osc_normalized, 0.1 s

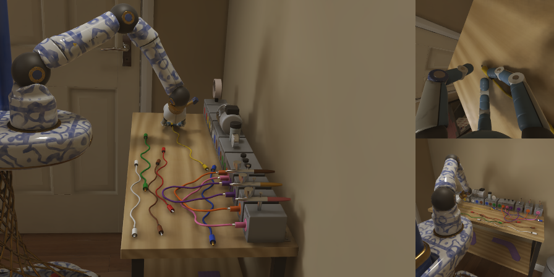R 508 362 24, -5 76 -64, 2 -64 -77, 24, tips 0 -32 146, 12 7 146, -12 6 147. Base. Camera 405 -1501 660, 13 93 -35, 99 -11 6

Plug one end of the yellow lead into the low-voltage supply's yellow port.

[-0.002, -0.020, 0.006, 0.000, -0.001, 0.010, 0.66, 0.000, 0.000, 0.000, 0.000, 0.000, 0.000, 0.000, 0.000, 0.000, 0.000, 0.000, 0.000]
